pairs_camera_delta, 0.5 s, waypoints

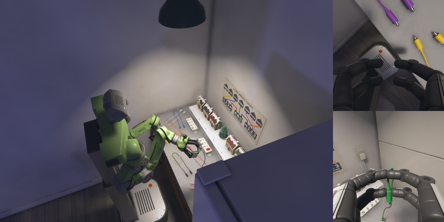R 204 243 1286, 91 41 -11, -38 68 -63, 0, tips 18 -6 132, 18 4 131, -18 11 130, -18 -11 130. L -79 253 1838, 7 70 71, 94 19 -28, 18, tips 18 17 131, 18 -17 131, -18 -17 130, -18 17 131. Base. Camera 1532, -7 -70 -71

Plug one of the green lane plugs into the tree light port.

R: position x=-7 y=-35 z=-35 rotation rx=-2.0 ry=+3.7 rz=-3.3 grip=+1 thumb thumb_x=+0 thumb_y=+20 thumb_z=-19 index index_x=+0 index_y=-29 index_z=-25 middle middle_x=+0 middle_y=-27 middle_z=-22 ring ring_x=+0 ring_y=+28 ring_z=-22 | L: position x=+0 y=+0 z=+0 grip=-1 thumb thumb_x=+0 thumb_y=+0 thumb_z=+0 index index_x=+0 index_y=+0 index_z=+0 middle middle_x=+0 middle_y=+0 middle_z=+0 ring ring_x=+0 ring_y=+1 ring_z=+0 | base forward=+0 left=+0 turn_left=+0.0
